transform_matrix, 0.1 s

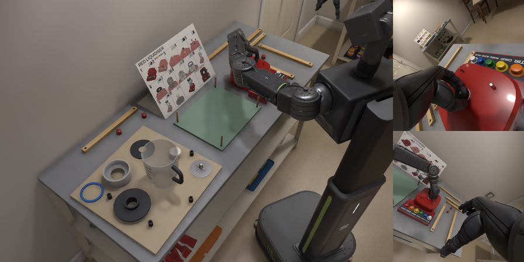R 449 -155 1286, 0 0 -100, 94 35 0, 81, tips 13 -10 103, 18 89 104, 3 90 105, -11 90 102, -24 88 86. L 643 67 960, 0 0 -100, -14 99 0, 28, tips 10 -20 104, 20 -61 106, 4 -60 105, -8 -34 47, -18 -35 43. Base. Camera -582 884 2051, 62 -26 -74, -40 -92 -1
right matrix: -0.348 0.938 0.000 0.449 0.938 0.348 0.001 -0.155 0.001 0.000 -1.000 1.286; gripper: 0.081; thumb: 0.013 -0.010 0.103; index: 0.018 0.089 0.104; middle: 0.003 0.090 0.105; ring: -0.011 0.090 0.102; little: -0.024 0.088 0.086
left matrix: -0.990 -0.144 -0.002 0.643 -0.144 0.990 -0.001 0.067 0.003 -0.001 -1.000 0.960; gripper: 0.028; thumb: 0.010 -0.020 0.104; index: 0.020 -0.061 0.106; middle: 0.004 -0.060 0.105; ring: -0.008 -0.034 0.047; little: -0.018 -0.035 0.043
base: 0.000 0.000 0.000

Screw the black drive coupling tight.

right matrix: -0.348 0.938 -0.001 0.449 0.938 0.348 0.001 -0.155 0.001 -0.001 -1.000 1.286
left matrix: -0.907 -0.421 -0.001 0.643 -0.421 0.907 0.008 0.067 -0.002 0.007 -1.000 0.960; gripper: 0.032; thumb: 0.011 -0.017 0.104; index: 0.020 -0.064 0.106; middle: 0.004 -0.063 0.105; ring: -0.008 -0.035 0.047
